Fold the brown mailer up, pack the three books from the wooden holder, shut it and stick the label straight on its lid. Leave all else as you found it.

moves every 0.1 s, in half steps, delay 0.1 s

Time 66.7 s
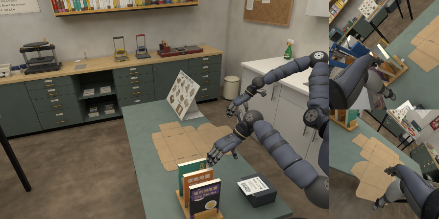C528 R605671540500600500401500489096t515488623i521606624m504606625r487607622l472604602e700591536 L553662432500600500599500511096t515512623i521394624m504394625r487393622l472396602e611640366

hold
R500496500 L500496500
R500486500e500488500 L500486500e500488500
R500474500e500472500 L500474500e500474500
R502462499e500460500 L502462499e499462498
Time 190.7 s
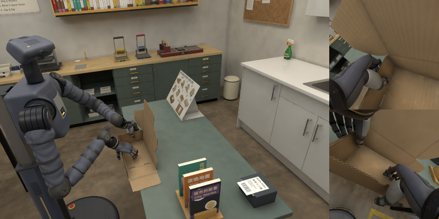C528 R430713505494599511596503527076t515501624i521591626m504593623r488586622l472588609e371687425 L439707547513599499462504408007t517464623i521435624m505449624r487443622l472441609e374666588

Lt500476490i499515495m500509496r500503499l500502500
L504502500t499479491i500513496l500503500
L504508500t498484494i500510497m500508497
L503516501t498487495i501508498m501506497r500501500
L503522501t497489496i501507498m501505498
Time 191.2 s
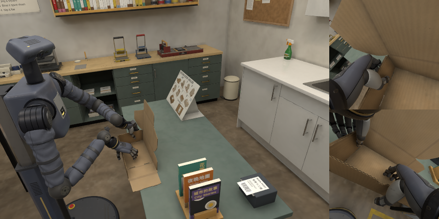C528 R430713505494599511596503527076t515501624i521591626m504594623r488586622l472588609e371687425 L439707547513599499462504408006t517463623i520436624m504450624r487445621l472443609e374666588

L503528501t496491497i501506499m500503499
Lt495492498
Lt494494498i500505499m500504499
L502514499i500504499m501503499
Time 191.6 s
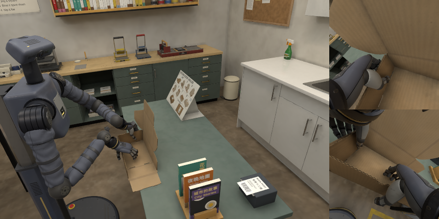C528 R430713505494599511596503527076t515501624i521591626m504594623r488586622l472588609e371687425 L439709548514599499462504407006t518464623i520436624m504450624r487446621l472444609e373667588

Lt493495498i500505499
L502514499t494492497i500506498m501504498
L502522499t495482493i500512497m500507497
L502528499t496476490i500514495m500508496
L501526497499502503500
Lt500474488i500513496m501506497
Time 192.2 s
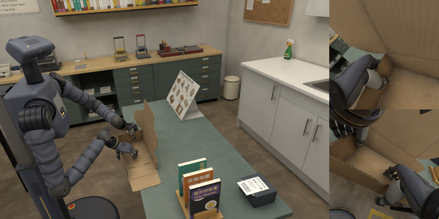C528 R430713505494599511596503527076t515501624i521591626m504594623r488586622l472588609e371687425 L439710548514599499462504407004t519463623i520437624m504450624r487446621l472444609e373667587

L502522499
hold
Lt498479491i500512497
L503524501t497484494i500510498m501505498
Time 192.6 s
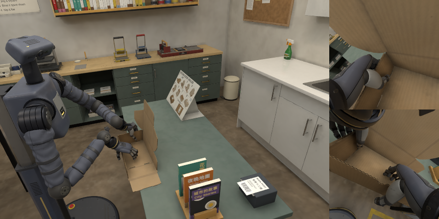C528 R430713505494599511596503527076t515501624i521591626m504594623r488586622l472588609e371687425 L439710547514599499462504408002t521460622i520436624m504450624r487446621l472444609e373667587

L503528501t497487495i500508498m500504498
Lt496490496i501506498
Lt494492498m500503499
L502518499t494494498i501505499
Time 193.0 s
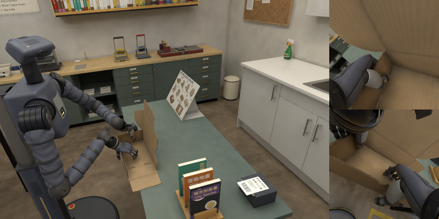C528 R430713505494599511596503527076t515501624i521591626m504594623r488586622l472588609e371687425 L439712548514599499462504408001t522460622i520437624m504450624r487446621l472444609e372667587

Li500504499
Lt494491497i500505499
Lt495482492i500511497m501506497
Lt496477489i500514496m501507496
Lt496477489i500515496m501508496r500501500l500501500
